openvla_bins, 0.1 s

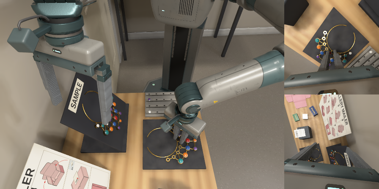R -142 31 423, -5 78 63, -92 -29 28, 128. L 143 169 708, 5 61 79, -74 -51 45, 17. Base. Camera 697, -5 -61 -79

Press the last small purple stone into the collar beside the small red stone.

128 128 128 128 128 128 255 120 117 135 128 130 131 35 128 128 128
